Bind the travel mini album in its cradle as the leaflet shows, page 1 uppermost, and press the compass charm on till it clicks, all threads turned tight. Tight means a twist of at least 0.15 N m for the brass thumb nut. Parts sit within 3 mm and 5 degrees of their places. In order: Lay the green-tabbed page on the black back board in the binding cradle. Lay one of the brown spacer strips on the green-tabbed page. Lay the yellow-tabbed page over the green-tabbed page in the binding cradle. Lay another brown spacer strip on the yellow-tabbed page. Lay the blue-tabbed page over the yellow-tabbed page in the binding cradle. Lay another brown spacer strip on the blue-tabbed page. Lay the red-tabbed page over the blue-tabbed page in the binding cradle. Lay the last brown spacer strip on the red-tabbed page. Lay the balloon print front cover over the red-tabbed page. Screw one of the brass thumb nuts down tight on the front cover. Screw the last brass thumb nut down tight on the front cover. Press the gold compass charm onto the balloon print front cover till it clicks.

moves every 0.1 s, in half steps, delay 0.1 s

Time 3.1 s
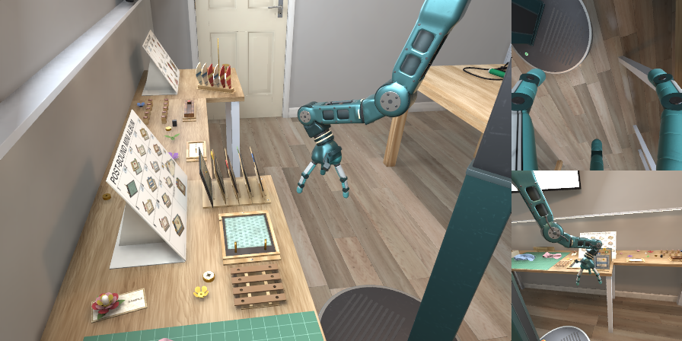C530 R559667513500600500422500563148t500416653i573542653m427542653e595583489

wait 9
R501498506500506502500
R507484537502534514500t500506500i495497500m505497500
R517468571507566527500t500512500i490494500m510494500
R527460590508582535500t500511500i490494500m510494500
R537460593506584535500t500509500i491495500m509495500
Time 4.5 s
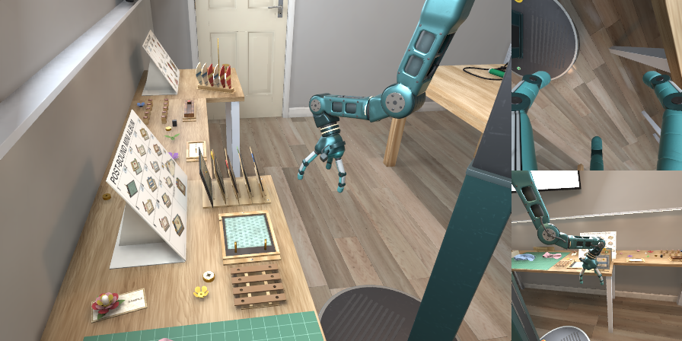C530 R561663523488599505447489584133t500425653i565537653m435537653e600584489

R545462592504584535500t500506500i491495500m509495500
R551462593504586535500t500505500i491495500m509495500
R559462592502584534500t500505500i491495500m509495500
R568462589498580532500t500507500i491495500m509495500
R578464584494578532500t500508500i490494500m510494500
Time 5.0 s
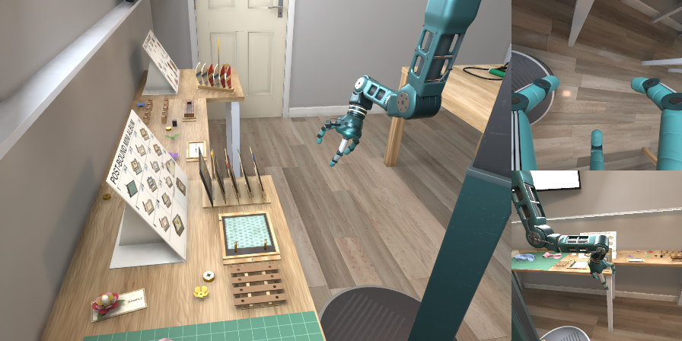C530 R574652548467591525526483595106t500435653i551530653m449530653e609584486

R585464579492578529500t500508500i490494500m510494500
R590466572490574529500t500508500i490494498m510494498
R595466566488572529500t500508499i490494492m510494492
R600468559484570528500t500508500i490494488m510494488
R602468553483568526500t500510498i490494486m510494486
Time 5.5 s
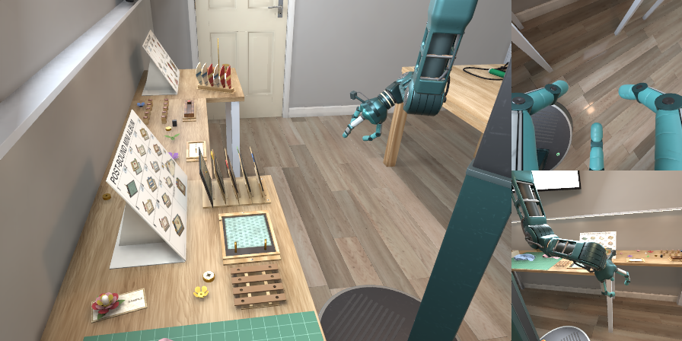C530 R598642568466585540583507556071t500449652i535520648m465520648e614584491

R607470546478568528500t500512492i490494491m510494491
R610470538476568527500t500512489i491495496m509495496
R613470530476566527500t500512487i491495499m509495499
R614472524476566529500t500511492i490494500m510494500
R615472514474564529500t500508496i495497500m505497500
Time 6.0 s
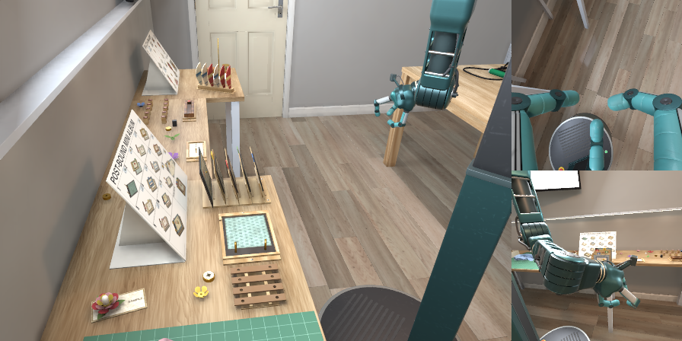C530 R627634578469585542593537495036t500468639i520512637m480512637e624582498

R616472508472564529500t500506499i495497500m504497500
R617474500472564531500t500505499
R618476494474562531500t500504500
R619476487474562531500t500506500
R609478481474558529500t500506500
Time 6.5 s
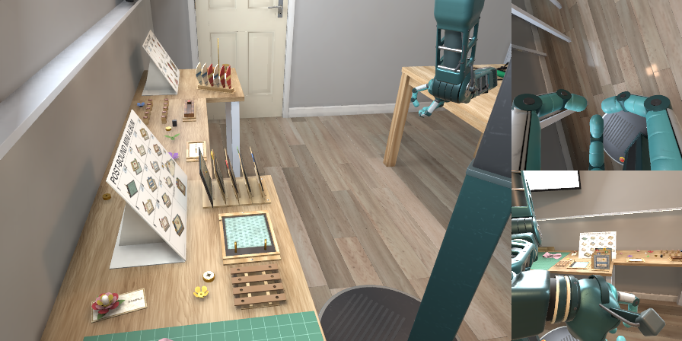C530 R658627579468586539559551437021t500477637i514508637m485508637e637577502

R568486486484538518500t500505500
R525494495t500501499i497499498m503498498
Rt500502500i500500499m500500499
Rt500501500i501500500
Rm499501501
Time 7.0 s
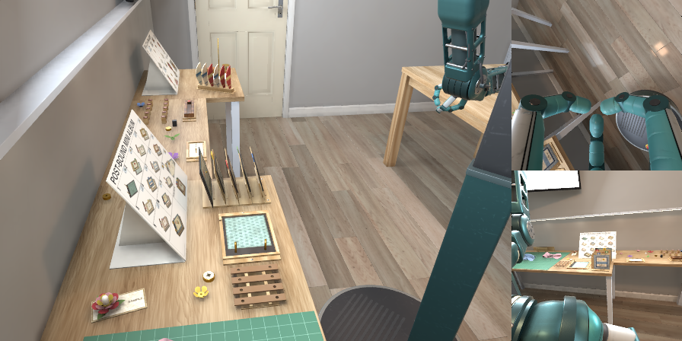C530 R670625576467586539537550421015t500483636i513507636m487508636e644575501

hold
B499500504
B494500514
B488500530
R498500498 B483499546
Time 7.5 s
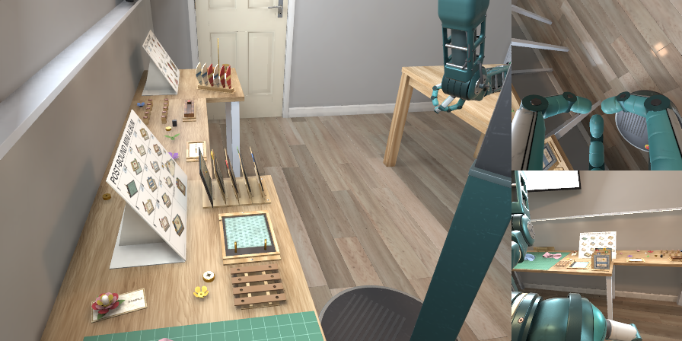C530 R668625577466586538539549422016t500484637i514508636m486508637e643575501

R500500498 B478499559
B474498566
B472498571
R500500500 B472498572
B473498569
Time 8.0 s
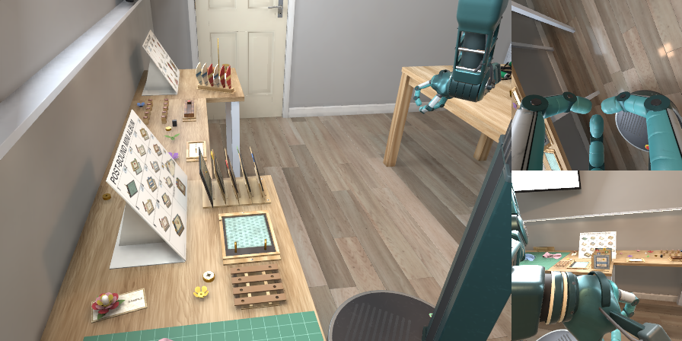C530 R652625576458586529556549434016t500484637i514508636m486508637e645575497

B476498563
B480499552
B485499538
R500500500 B491499523
hold
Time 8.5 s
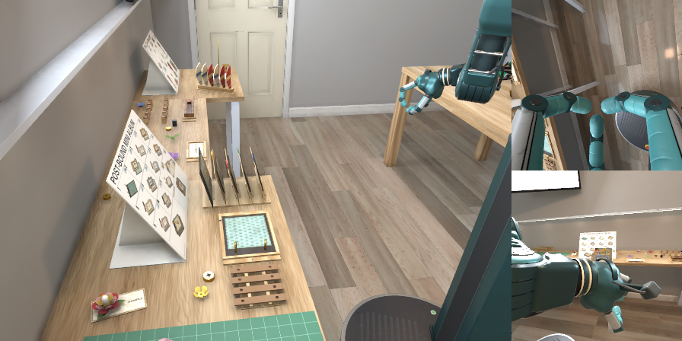C530 R639625573453586520568550446016t500484637i514508636m486508637e648575494

R501500503
R499500502
hold
hold
B500500500
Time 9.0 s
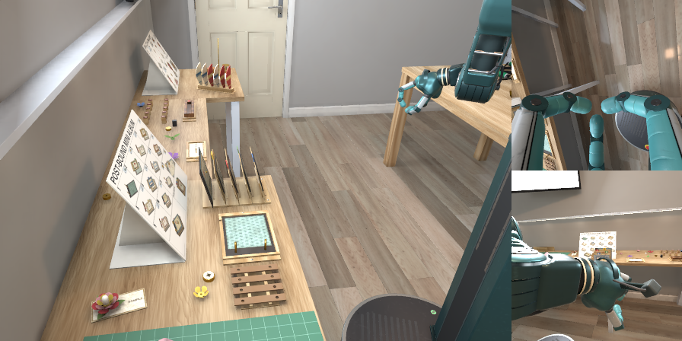C530 R639625573453586520568549446016t500484637i514508636m486508637e648575494

B503500504
B511500514
B521501529
B531501543
B539502554
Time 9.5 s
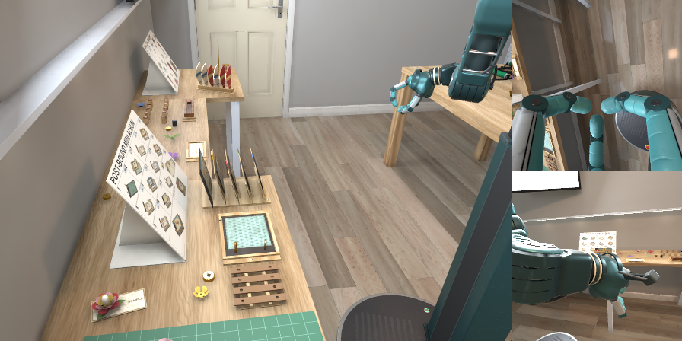C530 R628625574452586518571550450016t500484637i514508636m486508637e642575495

R490500500 B546503564
B552504572
R497500497 B557504576
B559505577
B559505579
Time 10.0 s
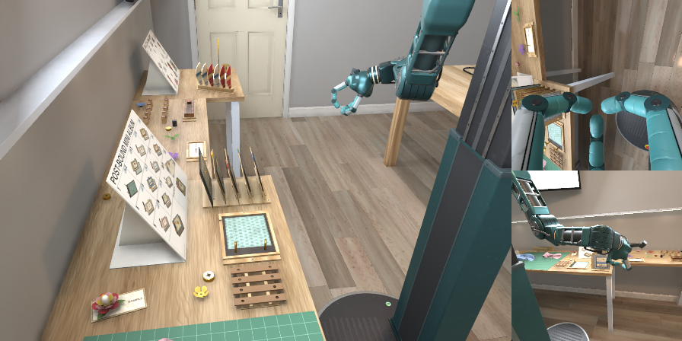C530 R572625568449586505581550468016t500484637i514508636m486508637e608575495

B557505576
B554504571
B550504564
B544503556
B536502546
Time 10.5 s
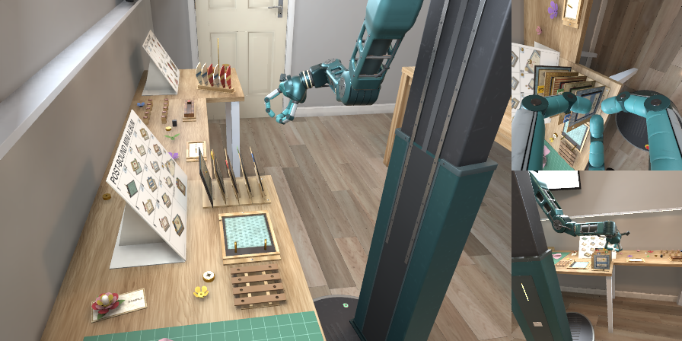C530 R516625546450586492587549491016t500484637i514508636m486508637e569575485

B527502533
R505498502 B517501521
R508498504
hold
hold
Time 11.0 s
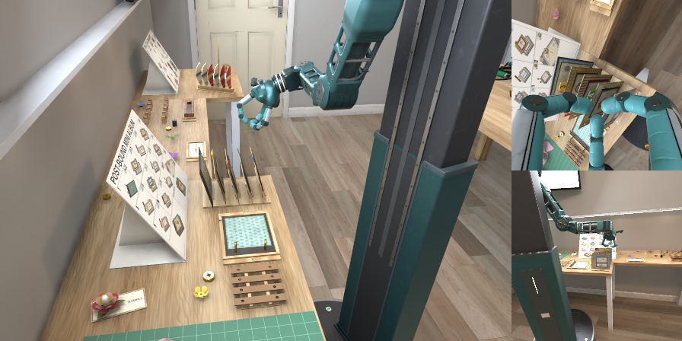C530 R498625535451586488587549499016t500484637i514508636m486508637e554575478

hold
R497500499
hold
hold
hold
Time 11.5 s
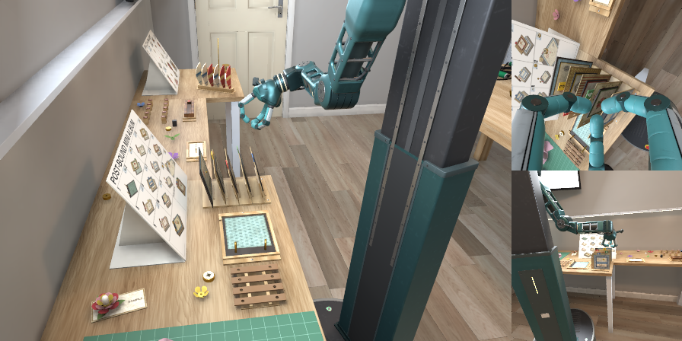C530 R499625535451586487587549499016t500484637i514508636m486508637e554575478

hold
E498500
E484501
E456503
E422505
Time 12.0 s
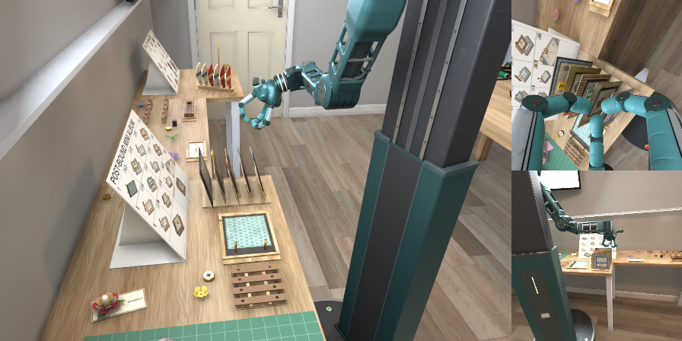C530 R499625536451586487587549499016t500484637i514508636m486508637e554575478

E390507
E367509
E357510
E361509
E378508
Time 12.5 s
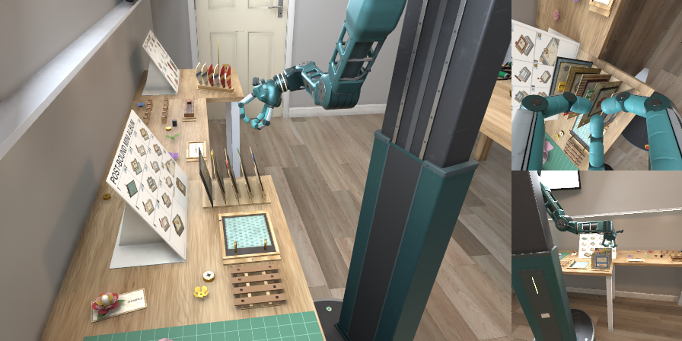C530 R499625536451586487587549499016t500484637i514508636m486508637e554575478

E407506
E443504
hold
hold
hold
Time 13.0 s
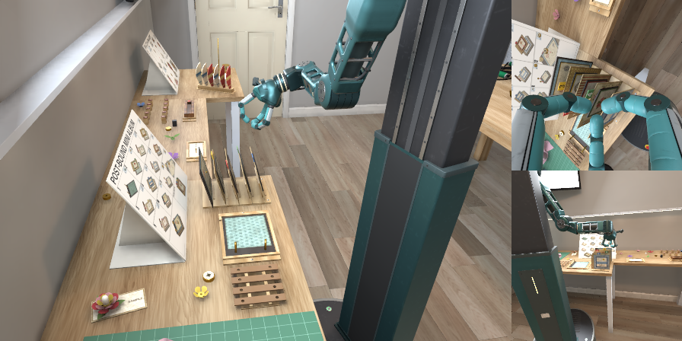C530 R499625535451586487587549499016t500484637i514508636m486508637e554575478

hold
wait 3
R500506500e500508500
R500516500e500516500
R500518500e500518500
hold
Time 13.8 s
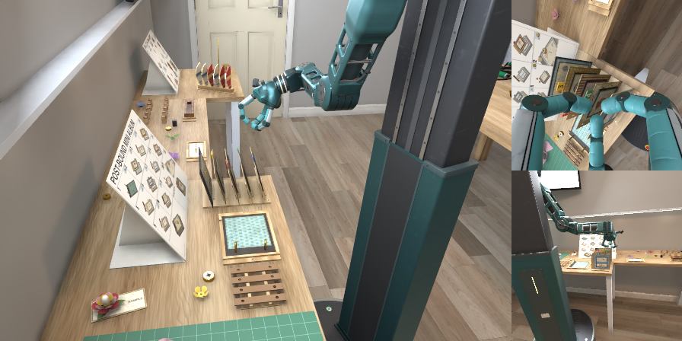C530 R499627535451586487587549499016t500484637i514508636m486508637e554577478

hold
hold
hold
Rt500493507i493496501m507496501
Ri491495497m509495497
Rt500495506i490494495m511494495
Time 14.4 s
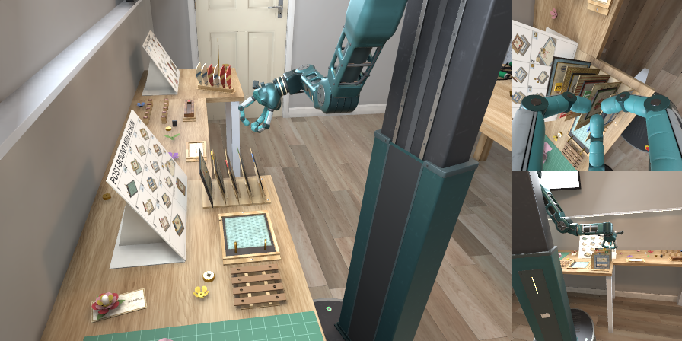C530 R499628536451586487587549499015t500482639i513507637m487508637e554578478

Rt500498503i489494493m511494493
Ri490494493m510494493
Rt500499501i490494493m511494492
Rt500499501i489494492
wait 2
R500498500
Rm511494491e500512498
Re500522498
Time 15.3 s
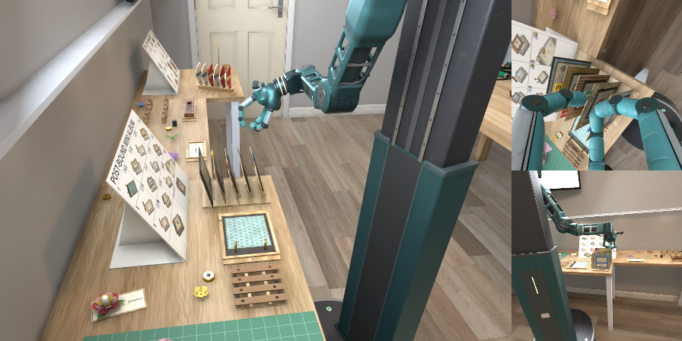C530 R499627536451586487587549499009t500475646i506503635m494503636e554578478

Re501526496
R500500500e500520498
hold
hold
hold
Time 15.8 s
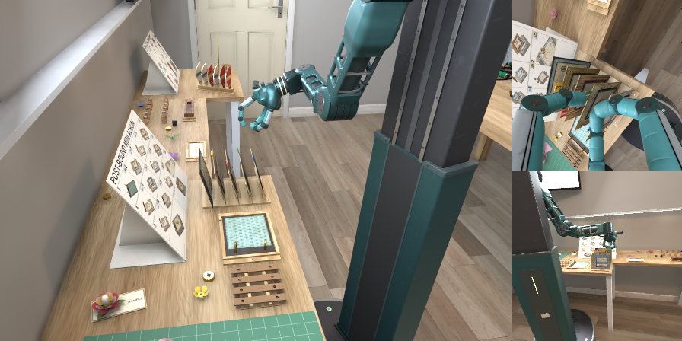C530 R499628536451586487587549499009t500475646i506503635m494503636e554583478

hold
R476530473500496500500
R454556451500492500500
R453564447500492500500
R465556461502494500500
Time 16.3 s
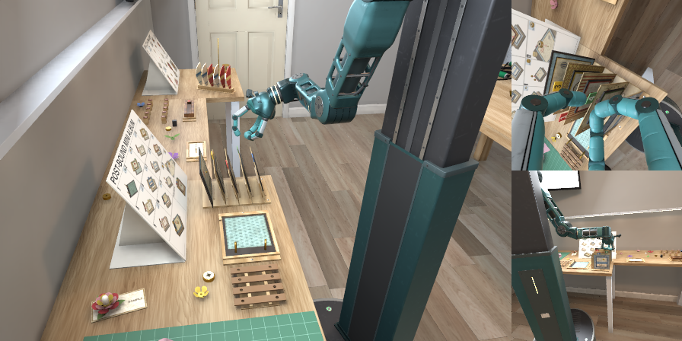C530 R493635529451586485587549502009t500475646i506503635m494503636e553584475

R484548479
R499536494
R504520501
hold
hold
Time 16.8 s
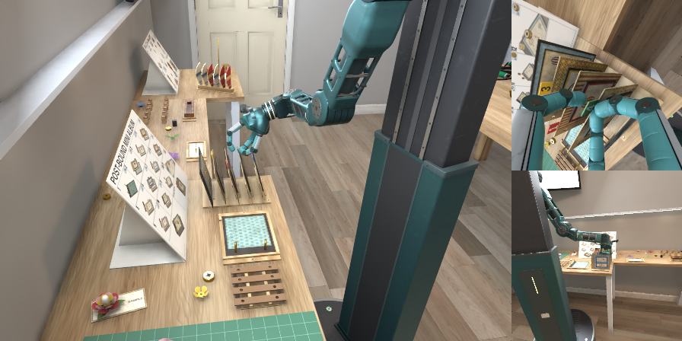C530 R490645525451586485587550504009t500475646i506503635m494503636e551584474

hold
Rt500511503
Rt500514500
Rt500516498
Rt500518494
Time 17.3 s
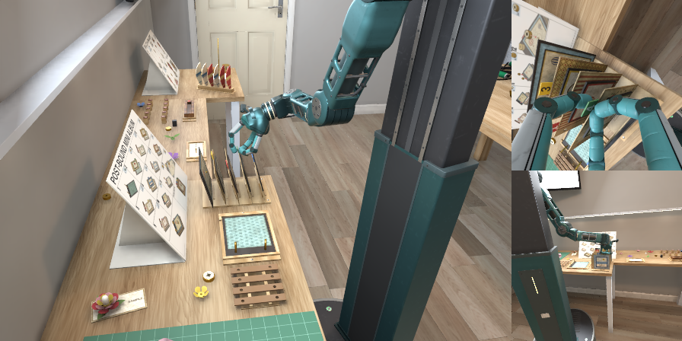C530 R490645525452586485587550504001t500487647i506503635m494503636e551584474

Rt500520491
Rt500522487
Rt500522487m511493490
Rt500522487i489494491m512493489
Rt500522487i489493490
Rt500522486
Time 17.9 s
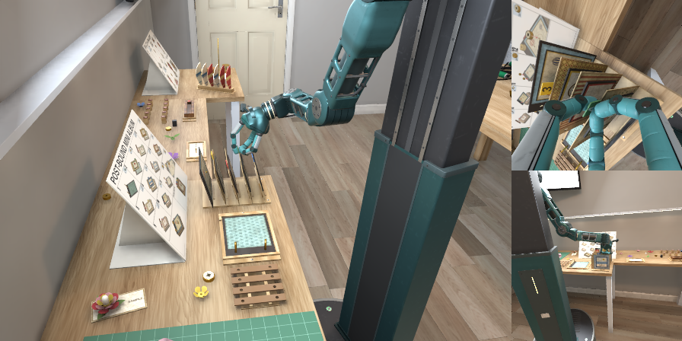C530 R490644525451586485587550504000t500493649i506503635m494504635e551584474

Rt500522486
hold
R500500498500500502500
R496476491498500512500
R494450479496502522500
R499444451499502516500
R507456420
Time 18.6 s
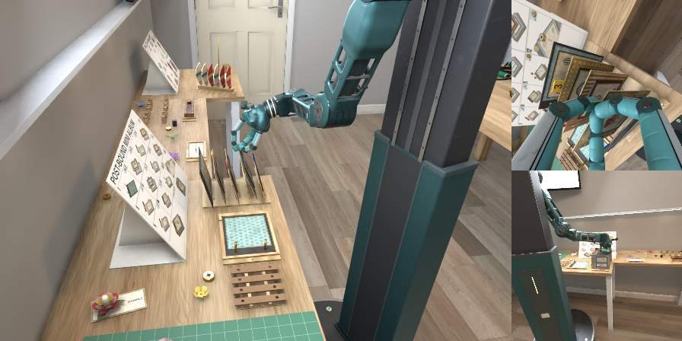C530 R489639523444582484582557503000t500496650i506503634m494504634e553586471

R512470401
R513480395498500498500
R514490393
R515496395499498496500
R512500403501498492500
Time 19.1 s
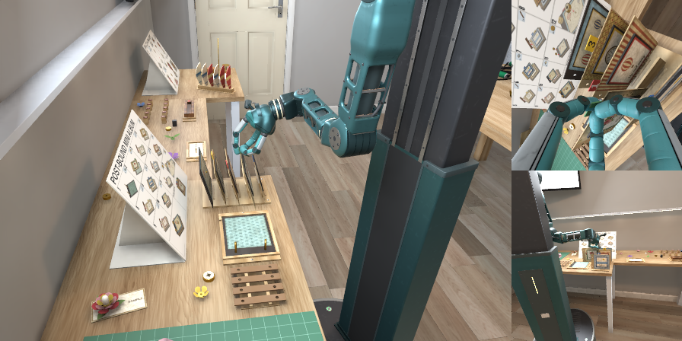C530 R492631499443581485582558502000t500496650i506503634m494504634e559592445

R504502411500500488500
R492508431502500480500
R481514452503498472500
R474516467504498466500
R473518473505500464500
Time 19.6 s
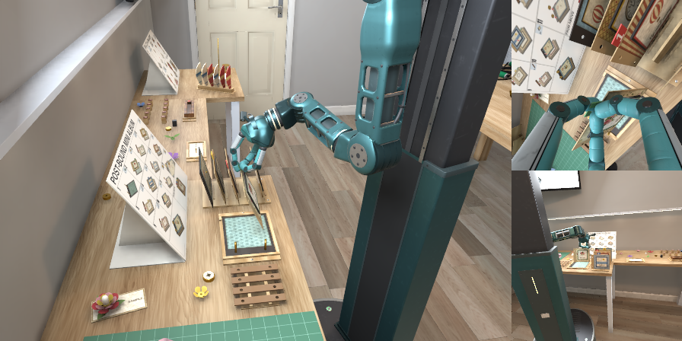C530 R492633478457589487590544504000t500496650i506503634m494504634e567592430

R474520475505500464500
R474520475505500464500
R475524479505500462500
R477526483505500462500
R478530486505500462500
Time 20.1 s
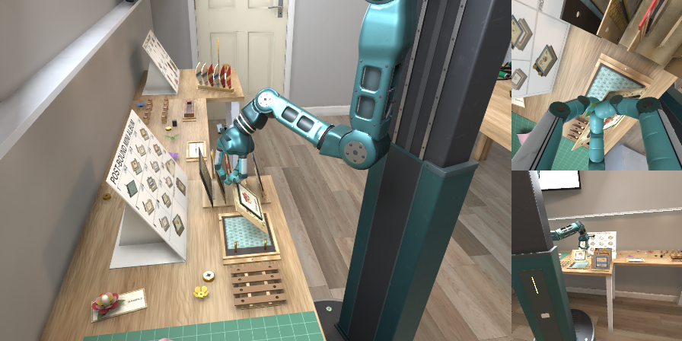C530 R486639471489599491599511505000t500496650i506503634m494504634e562592438

R480532488505500464500
R483532491505500464500
R485534493507500465500
R487536494507500465500
R489538494505500464500
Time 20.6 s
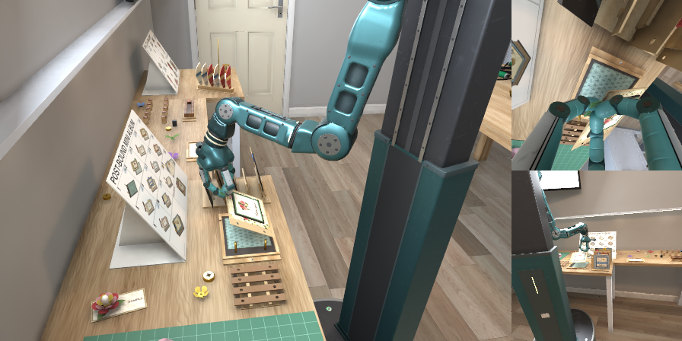C530 R482648469523597495597477505000t500496650i506504634m494504634e546591446

R491538496505500462500
R492540499507500465500
R494538501506500467500
R496536499504500468500
R498524498502500478500
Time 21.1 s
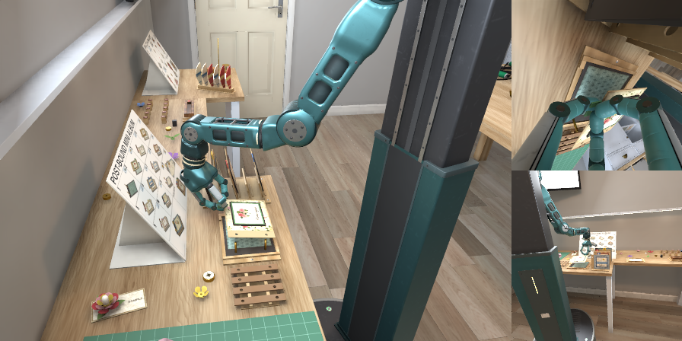C530 R480658468554584500584446503000t500496650i506504634m494504634e525584450

hold
R502502500
hold
R502500500500500500500
hold
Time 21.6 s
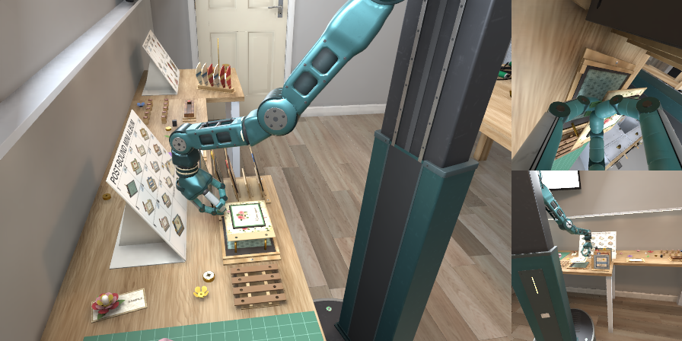C530 R480661468562579501579438502000t500496650i506504634m494504634e517579451

hold
R500510502496502501500
R500520502491506502500
R500520502493506503500
R500514502
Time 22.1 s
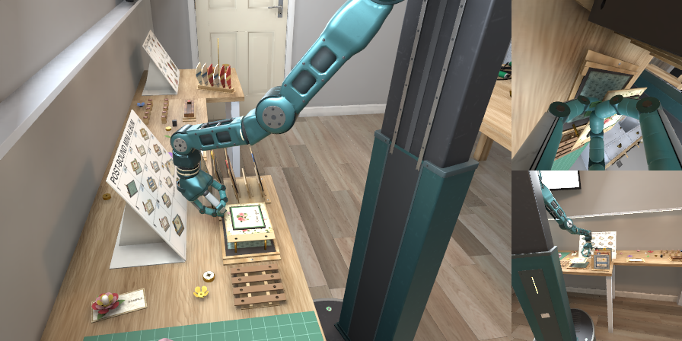C530 R480663468562579497579439503000t500496650i506504634m494504634e515578453

R500514500
R500512498
hold
R500502500
hold
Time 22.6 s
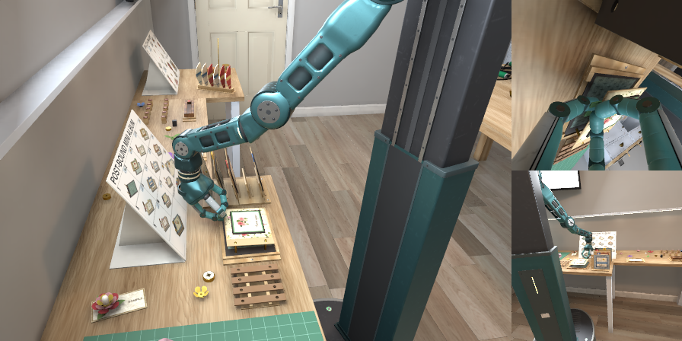C530 R480666468561579496579439502000t500496650i506504634m494504634e513576454

hold
R500506500499500506500
R500514500498500510500
R502516500498500510500
R500514500498500510500
hold
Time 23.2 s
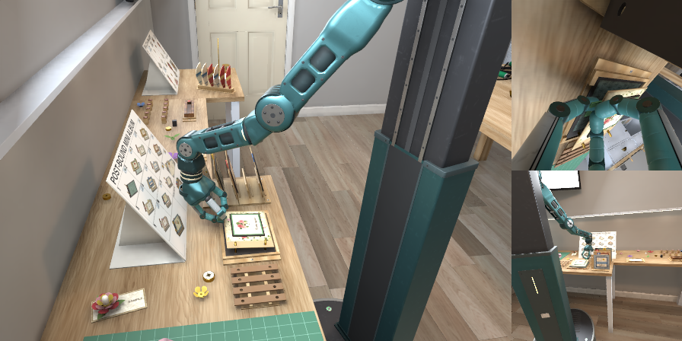C530 R480669468557582495582444503000t500496650i506504634m494504634e516578454

R500504500
hold
hold
Rt500509486i501500503m499500503
Rt500489485i506503503m494503503
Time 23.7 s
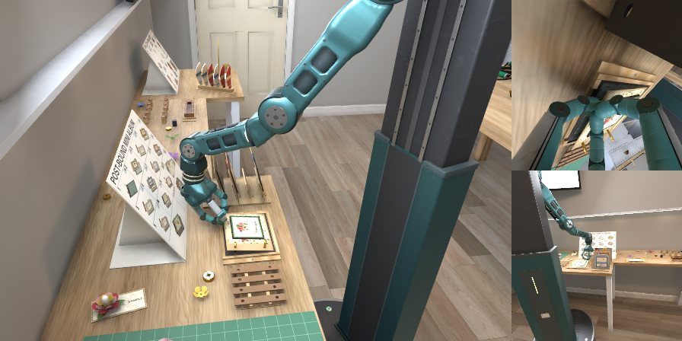C530 R480670468554584495584446503000t500496650i506504634m494504634e518579454

Rt500482481i511506503m489506503
Rt500480482i518510502m484509502
Rt500482488i520512502m482511501
Rt500492498i512507501m489506500
Rt500501506i503502500m497502500
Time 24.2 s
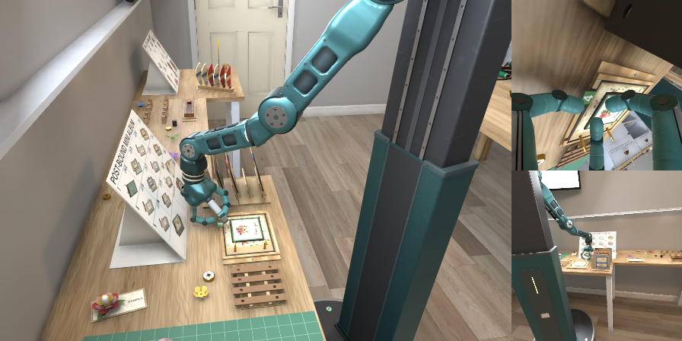C530 R480670468554584495584446503036t500471629i522513636m479512636e518579454

R498500500t500505507i498499500
R494498499t500504505i497498500
hold
hold
hold
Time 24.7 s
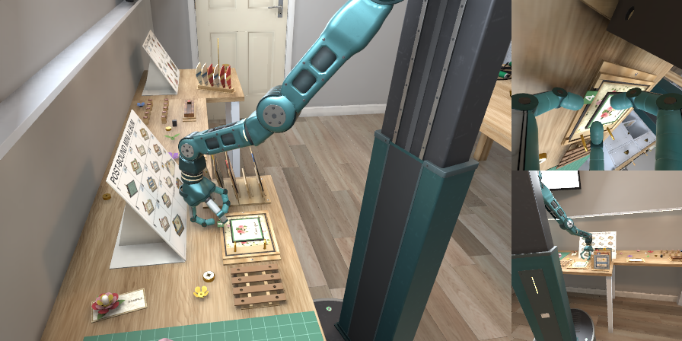C530 R479670468554584495584446503039t500472636i524514636m476514636e516578454

R494484499t500496500i503502500m497502500
R489466492500498502500t500492504i508505506m492504506
R502460470497484506500t500489511i511507512m489506512
R523462443492468509500t500486515i513507514m490506513
R534466427488458510500m491505510
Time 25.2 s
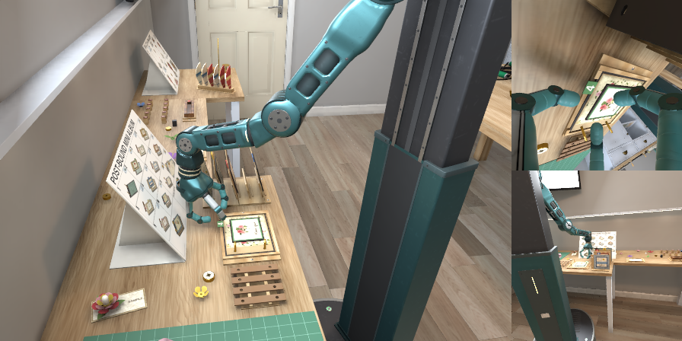C530 R478664466553585496585448507055t500465641i531518643m469518643e521581451

R537470419486452512500
R538480416485448514500t500499501
R538492416483444515500
R538500418483442515500t500499500
R540502418483442515500
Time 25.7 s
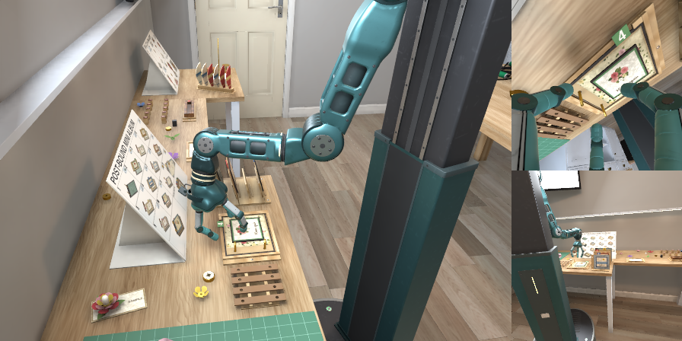C530 R487658445540591507578462549075t500455652i540523652m460523653e542590441

R540502416483442515500
R540502416483442515500
R538502418483442515500
R537504419483442515500
R537508419483442515500
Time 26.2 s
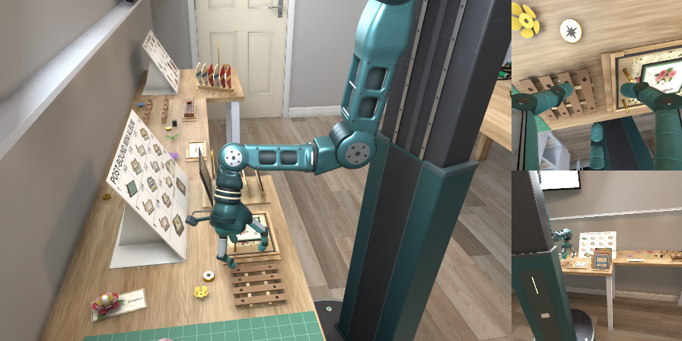C530 R496659423521597511544481588076t500454653i540523652m460523653e557592438

R538514418483444515500
R538522418483444515500
R538530418483442515500
R530524438486456512500
R514512470
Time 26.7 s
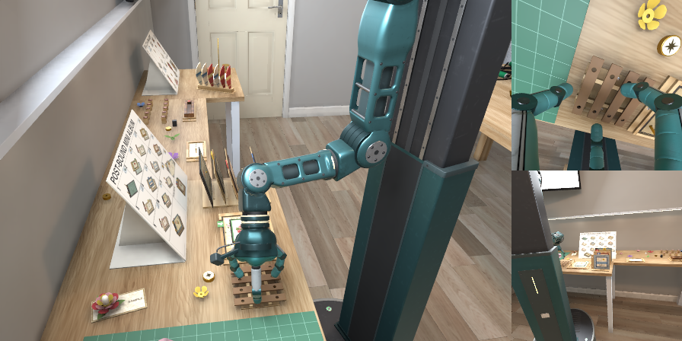C530 R506663401502600503494497600076t500454653i540523652m460523653e564592440

hold
hold
hold
hold
Rt500513500
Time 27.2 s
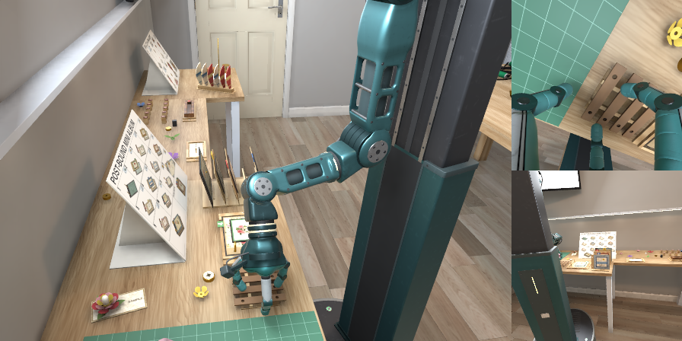C530 R507664398500600500486500599076t500454653i540523652m460523653e564592440

Rt500516501
Rt500516501
Rt500514500
Rt500509499
hold
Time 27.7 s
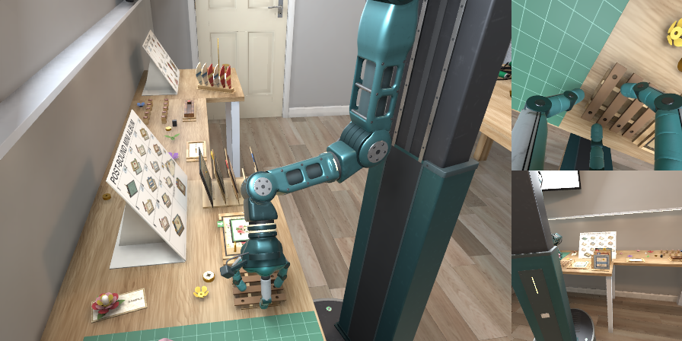C530 R507665398500600500486500599063t500473654i540523652m460523653e564592440

hold
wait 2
R498514500
R496528497
R496528497
R500518498
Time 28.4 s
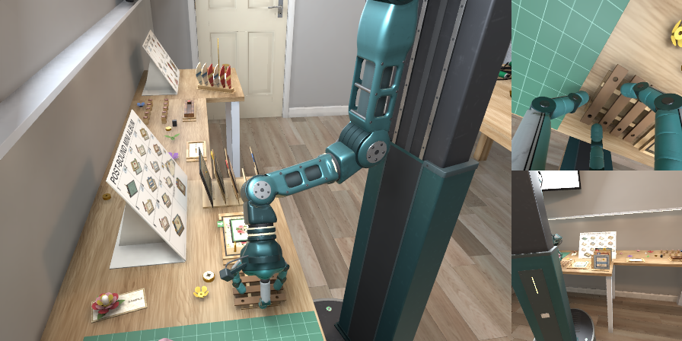C530 R507667397500600500486500599060t500478653i540523652m460523653e563592440

R501510496
R501506494
R501506496
R500508498
R500510500
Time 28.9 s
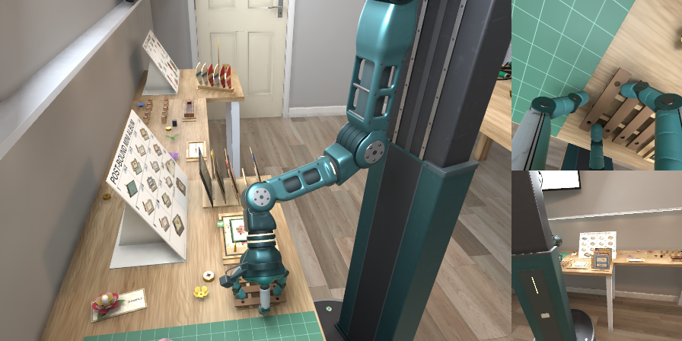C530 R507670396500600500486500599060t500478653i540523652m460523653e562592439

hold
R500502502
hold
hold
hold
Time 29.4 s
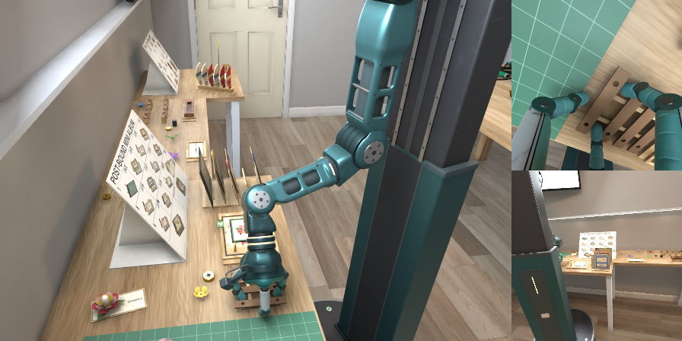C530 R507672397500600500486500599060t500478653i540523652m460523653e562592439

Rt500516498
hold
Rt500517496
R500500500t500513495
Rt500518491
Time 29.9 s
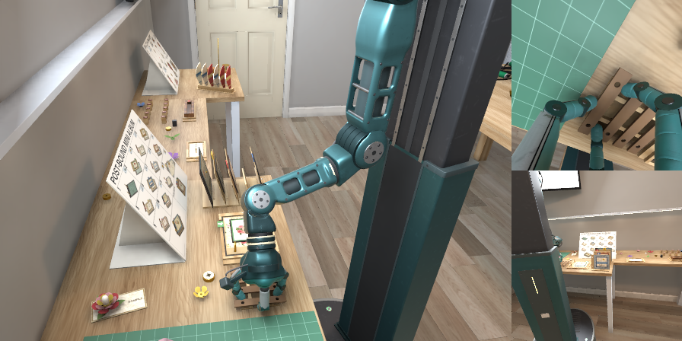C530 R507672396500600500486500599051t500492652i540523652m459524653e562592439

Rt500519490m502499500
Ri497499500m503498499
Ri496498500m504498499
Ri495498500m505498499
Ri495498500m505498500
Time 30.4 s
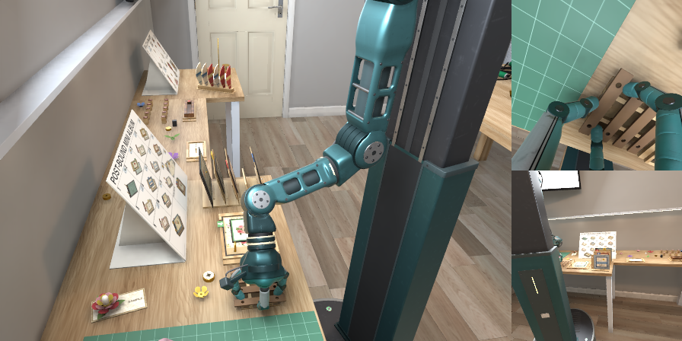C530 R507672396500600500486500599052t500494652i541524652m458524652e562592439

hold
hold
R500476500
R500452502
R497448516
R495462536502500500500
